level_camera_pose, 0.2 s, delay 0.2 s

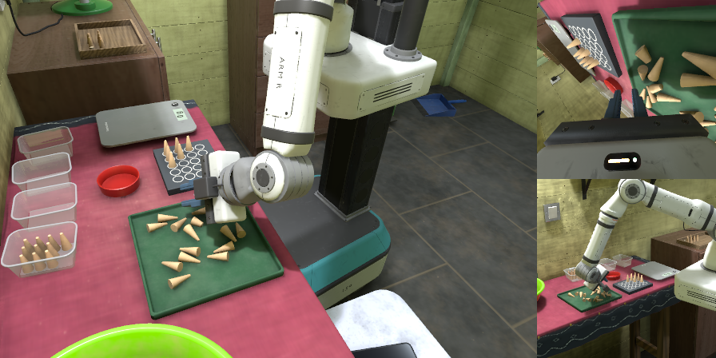R -123 453 518, -69 57 44, 14 71 -69, 18. Base. Camera 506, 2 62 78, 100 -4 0
R469613380431557544514571431018 B500500500

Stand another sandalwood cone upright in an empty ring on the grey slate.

R472614370440561552454526415018
